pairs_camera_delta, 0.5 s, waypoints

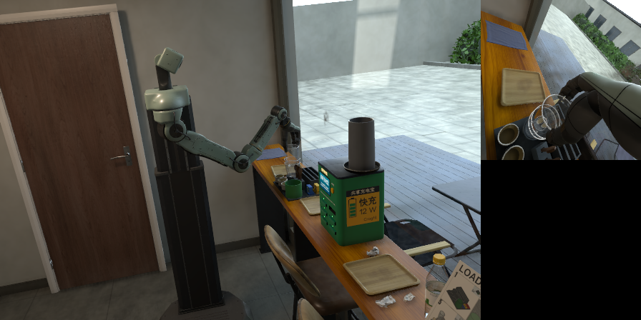R 294 -77 2285, 11 94 32, 62 -32 71, 77, tips 20 6 148, 30 102 150, 9 102 150, -14 51 69. Base. Camera 881, -11 -95 -31

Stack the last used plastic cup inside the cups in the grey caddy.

position x=+5 y=+44 z=+15 rotation rx=+0.0 ry=+0.0 rz=-0.1 grip=-15 thumb thumb_x=+0 thumb_y=+7 thumb_z=+0 index index_x=+0 index_y=-4 index_z=+0 middle middle_x=+0 middle_y=-2 middle_z=+0 ring ring_x=+0 ring_y=+0 ring_z=+0 | base forward=+0 left=+0 turn_left=+0.0
